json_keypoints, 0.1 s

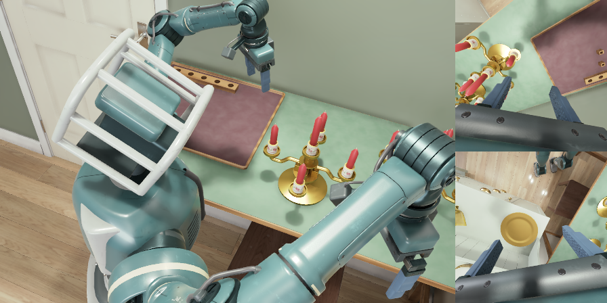R 371 -305 473, 0 0 -100, 0 100 0, 110. L 366 329 330, 17 4 -98, -24 97 -1, 70. Base. Camera 58 -603 1040, 17 68 -71, 98 -20 4
{"right": {"points": [371.4, -304.7, 592.8, 371.3, -369.5, 472.8, 371.3, -239.5, 472.9]}, "left": {"points": [345.1, 324.8, 448.0, 354.8, 373.1, 329.7, 376.7, 285.7, 330.1]}, "base": [0.0, 0.0, 0.000]}

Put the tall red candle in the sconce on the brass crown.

{"right": {"points": [371.7, -304.7, 592.7, 371.6, -369.7, 472.7, 371.6, -239.7, 472.7]}, "left": {"points": [324.7, 343.3, 434.1, 333.6, 392.1, 315.9, 355.7, 304.6, 315.9]}}
